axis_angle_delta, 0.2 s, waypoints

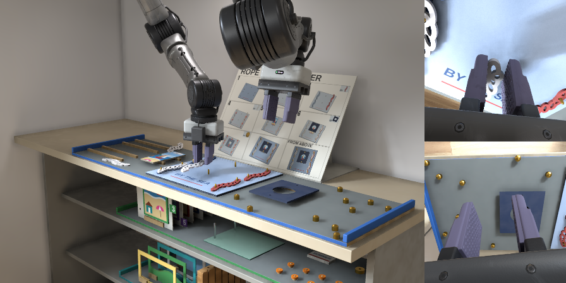R 106 -282 217, -26 -5 -97, -17 99 0, 36. L 178 30 54, 1 4 -100, 43 -90 -3, 19. Base. Camera -747 -977 415, 67 71 -22, 72 -69 0

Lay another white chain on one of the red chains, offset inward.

right position: 0.0 0.0 0.0; rotation: 0.97 -0.21 -0.15 0.1
left position: 0.4 -6.5 0.0; rotation: -0.14 0.04 -0.99 7.6; gripper: 0.0
base: 0.0 0.0 0.0
